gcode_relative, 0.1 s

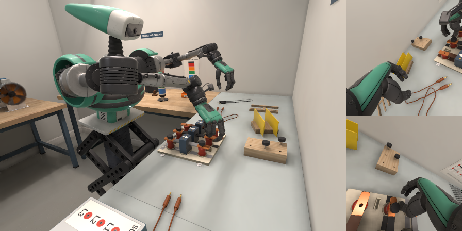R 504 11 869, -4 0 -100, 93 -36 -4, 20, tips 14 36 121, 23 71 125, 7 71 125, -10 40 66, -22 39 60. L 463 331 992, 0 0 -100, -94 34 0, 32, tips 15 -24 125, 23 -70 125, 6 -70 125, -10 -40 66, -22 -39 59. Base. Camera 702 -629 1216, -47 81 -36, 88 48 -6

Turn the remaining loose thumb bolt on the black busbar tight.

T1 G91 G1 X-2.9 Y5.9 Z0.1 A0.0 B0.0 C0.0 S36.0
T1 M100 (thumb) -0.4 -2.7 -0.1
T2 G91 G1 X0.0 Y0.0 Z0.0 A0.0 B0.0 C0.0 S31.0
